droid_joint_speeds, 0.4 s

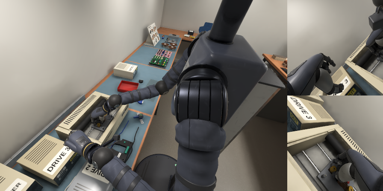R joints 24 2 -51 77 0 -59 34, 519 61 61, 0 0 -100, 94 34 0, 1, tips 6 36 124, 23 60 126, 7 45 69, -10 41 62, -21 40 56. L joints -19 31 -4 116 16 -21 6, 487 262 181, 57 -6 -82, -78 26 -56, 40, tips 15 -9 124, 15 -84 126, 6 -44 74, -10 -40 66, -22 -39 60. Torso joints 864. Base. Camera 130 491 764, 21 -74 -63, -93 -35 10

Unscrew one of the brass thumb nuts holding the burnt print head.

[0.00, 0.00, 0.00, 0.00, 0.00, 0.00, 0.00, 0.97, -0.029, -0.056, 0.014, 0.019, 0.052, 0.018, 0.000, 0.000, 0.000, 0.000, 0.000, 0.000, 0.000, 0.000, 0.000, 0.00, 0.00, 0.00, 0.00, 0.00, 0.00, 0.00, 0.59, 0.000, 0.000, 0.000, 0.000, 0.000, 0.000, 0.000, 0.000, 0.000, 0.000, 0.000, 0.000, 0.000, 0.000, 0.000, 0.000, 0.000, 0.000, 0.000]
